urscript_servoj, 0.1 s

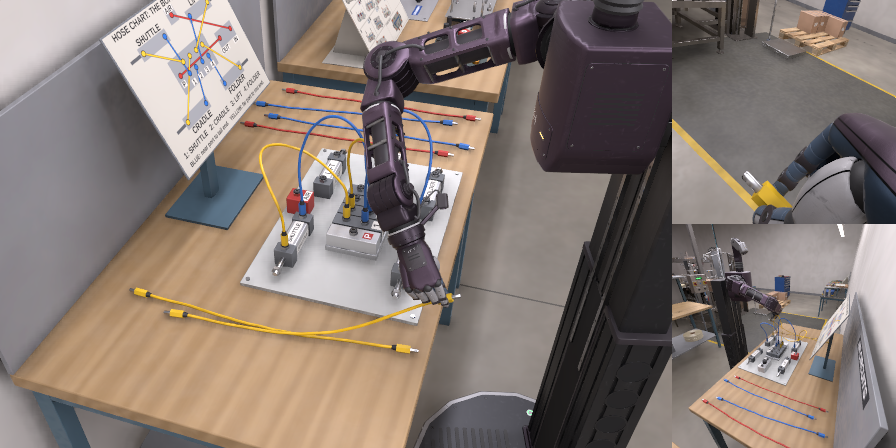R joints 70 13 -114 100 -76 32 162, 256 122 1003, -45 -3 -89, -9 100 2, 3, tips 15 27 104, 13 48 106, 5 38 52, -8 37 47, -19 35 43. Torso joints 872. Base. Camera 392 937 1839, 5 -77 -64, -100 -6 -1
servoj([1.2281, 0.2225, -1.9910, 1.7415, -1.3193, 0.5639, 2.8286])
rq_move(244)
set_thumb([0.015, 0.027, 0.104])
set_index([0.013, 0.048, 0.106])
set_middle([0.005, 0.038, 0.052])
set_ring([-0.008, 0.037, 0.047])
set_little([-0.019, 0.035, 0.043])
set_torso([0.872])
set_base([0.000, 0.000, 0.0000])

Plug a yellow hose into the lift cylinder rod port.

rq_move(255)
set_thumb([0.016, 0.042, 0.099])
set_index([0.016, 0.032, 0.099])
set_middle([0.005, 0.038, 0.053])
set_ring([-0.009, 0.036, 0.047])
set_base([0.000, 0.000, 0.0001])
